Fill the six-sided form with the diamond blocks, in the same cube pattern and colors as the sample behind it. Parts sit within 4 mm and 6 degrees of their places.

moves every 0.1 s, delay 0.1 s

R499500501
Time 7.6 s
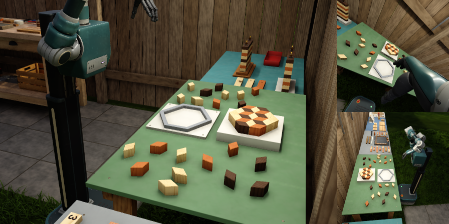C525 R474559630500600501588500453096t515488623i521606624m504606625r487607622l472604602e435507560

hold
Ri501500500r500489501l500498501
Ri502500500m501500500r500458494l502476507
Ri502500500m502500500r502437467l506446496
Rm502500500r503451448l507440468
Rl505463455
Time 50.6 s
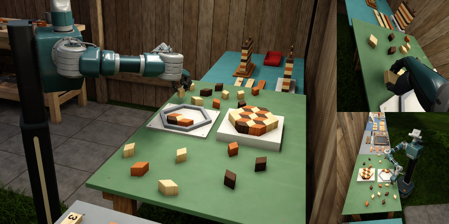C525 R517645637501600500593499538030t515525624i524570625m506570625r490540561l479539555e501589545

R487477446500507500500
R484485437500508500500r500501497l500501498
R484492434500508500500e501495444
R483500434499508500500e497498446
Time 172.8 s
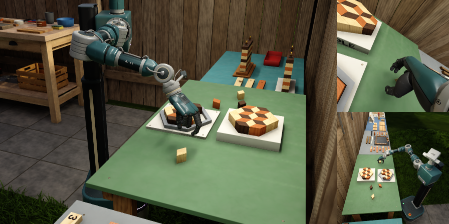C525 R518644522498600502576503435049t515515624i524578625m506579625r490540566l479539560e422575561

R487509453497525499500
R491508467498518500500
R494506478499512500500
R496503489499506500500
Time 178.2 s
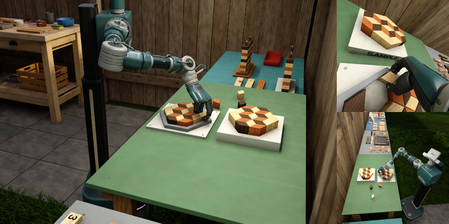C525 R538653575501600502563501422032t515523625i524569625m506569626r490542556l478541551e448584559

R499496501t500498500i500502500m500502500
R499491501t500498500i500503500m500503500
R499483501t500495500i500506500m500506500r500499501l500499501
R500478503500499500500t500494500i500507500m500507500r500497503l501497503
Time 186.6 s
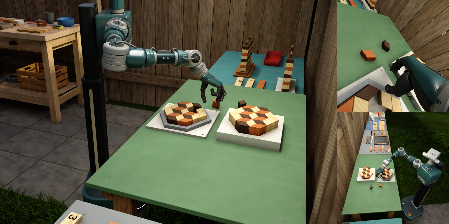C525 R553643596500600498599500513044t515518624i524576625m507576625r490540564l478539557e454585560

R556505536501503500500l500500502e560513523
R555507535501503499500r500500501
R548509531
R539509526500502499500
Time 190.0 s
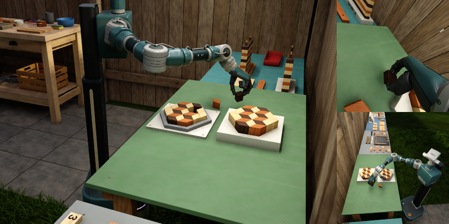C525 R583641614501600500599499513030t515525624i523570625m506570625r490540561l479539554e484589572

R437490468500474501500t500510498r500501497l500501498
R437493469500469501500
R437496469501466500500
R439500469501462500500r500501499l500501499
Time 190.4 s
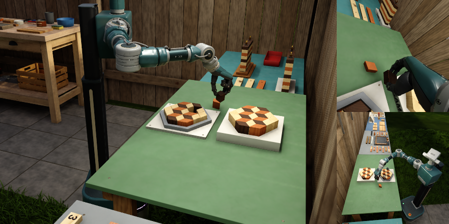C525 R557637601500600499589500545030t515525624i524570625m506570625r490541557l479540552e460585561

R443505471500461500500
R453508476500465501500
R464509482501471501500r500501499l500501500
R476509488501479501500
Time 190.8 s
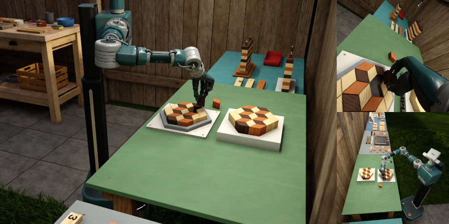C525 R535638589501600499556500583030t515525624i524570625m506570625r490542556l478541551e443581559

R484509493500487501500
R492506497500494500500
R497502500500498500500
hold
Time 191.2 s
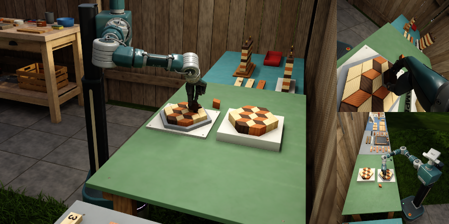C525 R528641586500600500537500593030t515525624i524570625m506570625r490543556l478542551e442581559

hold
hold
R499502501499500500500
R498504501498499499500
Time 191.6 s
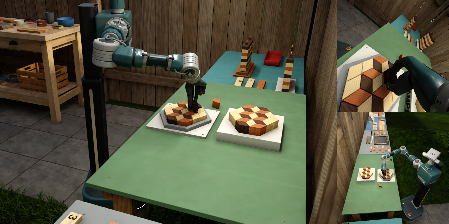C525 R528642585500600500537500593030t515525624i524570625m506570625r490543556l478542551e442581559

R498505501
R498505501499500499500
R499506501
R499506501
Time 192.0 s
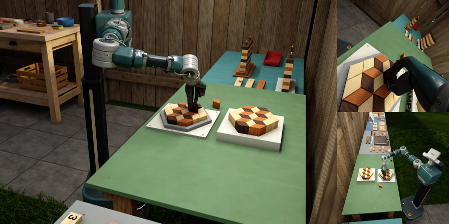C525 R528644585501600498536501593030t515525624i524570625m506570625r490543556l478542551e442581559

R499506501
R499506501
R499499501
R498497502
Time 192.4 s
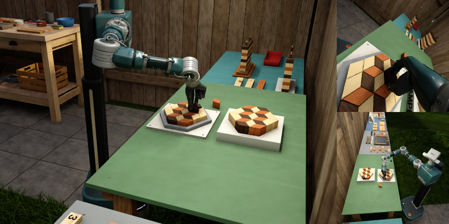C525 R528646585502600498537501593030t513524624i524569625m506570625r490543556l478542551e442581559

hold
hold
Rt503510498m500495498
hold
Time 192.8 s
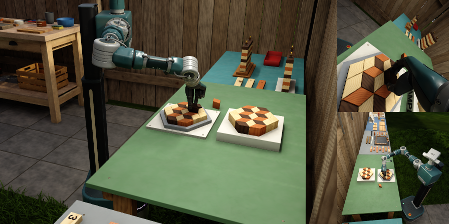C525 R528645585501600498536501593030t514524624i524569625m506570625r490543556l478542551e442581559

hold
R498498502
R498495502
R499491502
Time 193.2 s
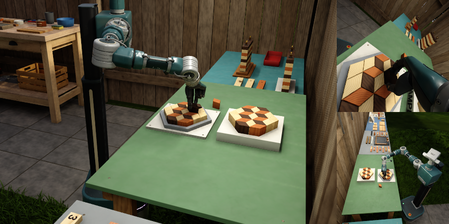C525 R528645585501600498536501593030t514524624i524569625m506569625r490543556l478542551e442581559

R499487501
R499484501
R499481501
R500483510
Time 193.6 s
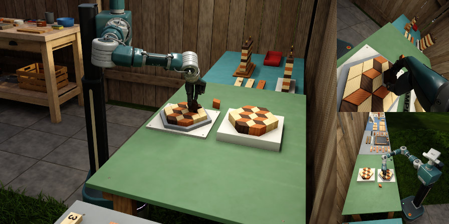C525 R528640585502600498536501593030t515524624i524569625m506569625r490543556l478542551e441581559

R501486522
R503490538
R504492550
R504495559501500501500
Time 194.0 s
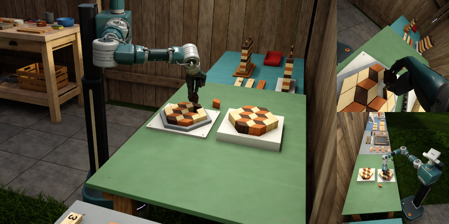C525 R529635596501600498537501593030t515524624i524569625m506569625r490543556l478542551e442581559

R504498564
R504506565
R504514564
R503522552
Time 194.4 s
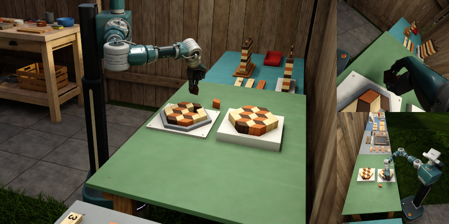C525 R531636621500600499537501593030t515524624i524569625m506569625r490543556l478542551e452584560

R502528536e520510505
R500527518e510507503
R499522507e503505501
R499517502e500504500
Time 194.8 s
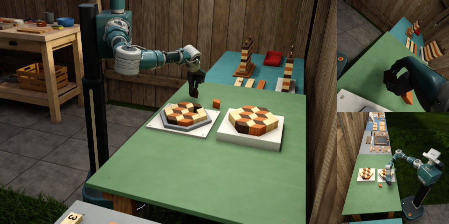C525 R532646634500600499537501593030t515524624i524569625m506569625r490543556l478542551e462589562

R499514500e500501500
R499512501
R499510501
R499508501
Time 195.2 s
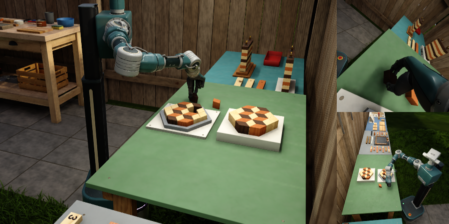C525 R532652634501600499537500593030t515524624i524569625m506569625r490543556l478542551e462590562

R499507500t500511498i499495499m500496499
R499504501
hold
hold
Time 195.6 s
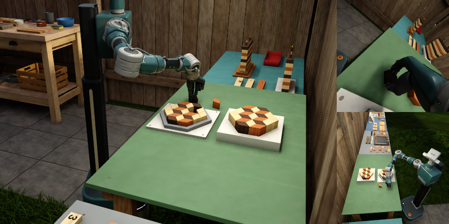C525 R532655634501600499536500593030t515524624i523570625m506569625r490543556l478542551e462591562

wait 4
R500500502
hold
R499500501
hold
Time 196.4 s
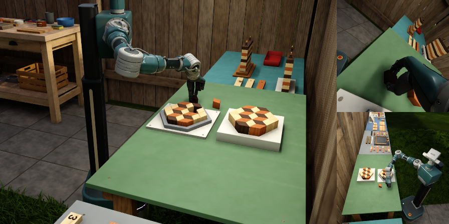C525 R532655634501600499537500593030t515524624i523570625m506569625r490543556l478542551e463591563

Rt500507499i499496499m500497499
R499500501501500500500t500501500i500499500m500499500
Rt500499500i500501500m500501500
Rt500499500i500502500m500502500
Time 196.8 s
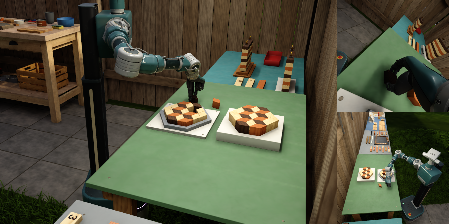C525 R532655634501600500536500593032t515523624i523570625m506570625r490543556l478542551e463591563

R499498501t500498500i500502500m500502500
R499495501t500498500i500503500m500503500
R499489501t500493500i500506500m500506500r500499502l500499501
R499479501m500506500r500497503l500500503
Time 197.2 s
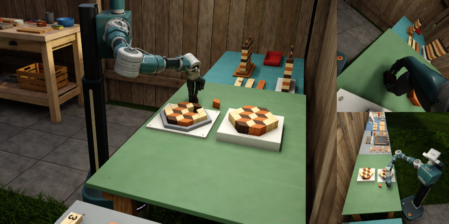C525 R532654634501600500536500593037t515521624i523573625m507573625r490543556l478542551e462591562

R499474501r500498506l500499504
R499482501r500499504l501497504
Rr500500503l501498505
R499499501i500501500r500500502
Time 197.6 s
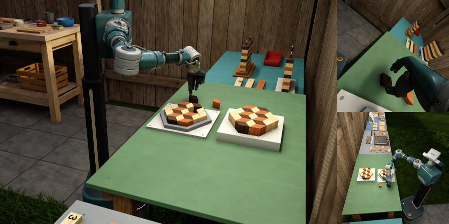C525 R532646634501600500537499593047t515516624i523578625m507578625r490540562l478539556e461589562

Rr500500502
R499501501t500501500i501500500r500500504l500500502
R499505503500501500500t501506499i500497500m500498500r500500502l501500500
R499508503500502500500t500501500i500500501m500500501r500500502l500500501
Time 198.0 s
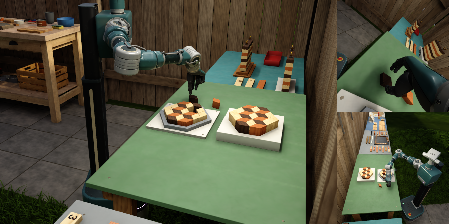C525 R532646634501600500537499593047t515516624i524578625m507578625r490540565l478539559e461589562

R499506503t500504500i500498500m500498500r500501500l501500500
Rt500499500i500499500m500499500r500500501
Rt500499500
hold
R499502501
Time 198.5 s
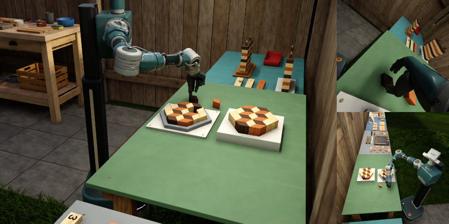C525 R532649635501600500538499592043t515518624i524576625m507576625r490540566l479539559e462590562

R499508501
R499513501
R499515501
R499512501
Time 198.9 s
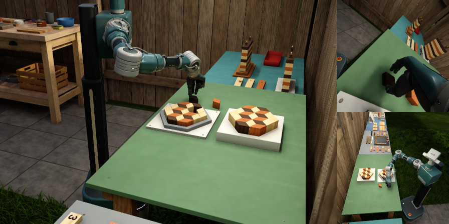C525 R532652635500600500538499592044t515518624i524576625m507576625r490540566l479539559e462590562

hold
hold
hold
R499500501t500503500i500496500m500496500
R500501501499501500500t500505500i500495500m500495500
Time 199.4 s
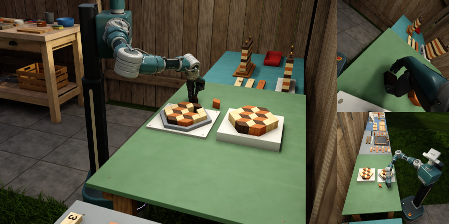C525 R532655635501600500538499592043t515518624i524576625m507576625r490540566l479539559e462591562

Ri500495500m500495500
Rt500504500i500495500m500495500
Rt500504500i500496500m500496500
Rt500499500i500499500m500499500
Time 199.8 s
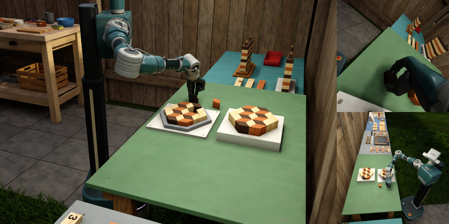C525 R533655635500600500539500592033t515522624i524569626m507570625r490540566l479539559e463591563

R499496501t500504499i500498499m500499499r500500499
R499492501t501509498i499496499m500497499r500500497l500500498
R499483501t501512498i499495499m500496499l500500497
R498476499r500500497
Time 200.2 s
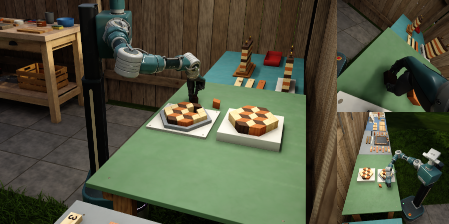C525 R533653635500600500539500592031t515523624i523569625m507569625r490540565l479539558e462591562

R497470489t501511498i500493499m499494498r500500497l500500497
R497468476r500500497
R496472456500499500500r500500497l501501498
R494478439r500500497l501501498
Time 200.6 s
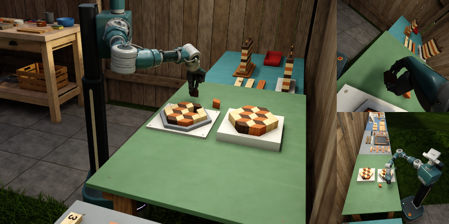C525 R532641628501600500539500592030t515524624i524569626m506569625r491540561l479539555e458587561

R493489429
R493498428500499500500r499501498l500500498
R494504438
R495507450
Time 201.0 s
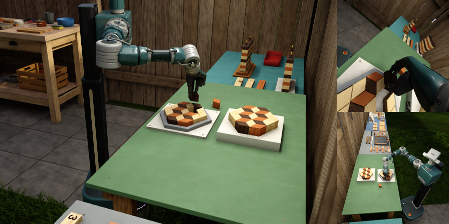C525 R529638599501600500538500593030t515524624i524568626m506569625r490540558l479540552e445582559

R496509466499499501500r500501499l500501499
R497509478
R499505491
R499502498r500501499l500501499
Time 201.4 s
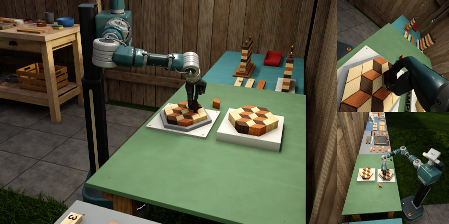C525 R528641586500600500537500593030t515524624i524568626m506569625r490541557l479541551e442581559

hold
hold
Rr499502499
R499501501499500499500
R498502501498499498500
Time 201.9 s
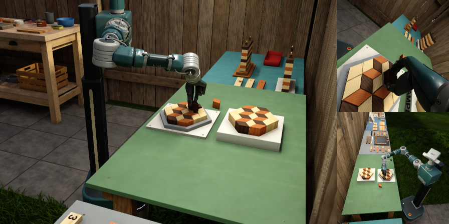C525 R528642585500600499537501593030t515524624i524568626m506569625r490543556l478542551e442581559

R498504501
R498505501499500499500
R499506501
R499506501
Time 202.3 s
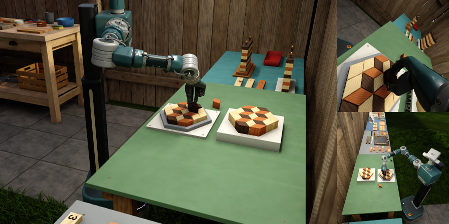C525 R527644585502600497536502593030t515524624i524568626m506569625r490543556l478542551e442581559

R499505501
R499505500
R500505500
R500505500
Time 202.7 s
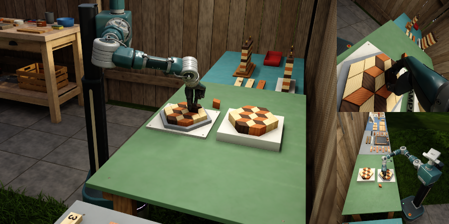C525 R527646585502600497536502593030t515524624i524568626m506569625r490543556l478542551e442581559

R499505500
R499504499
hold
R499501500
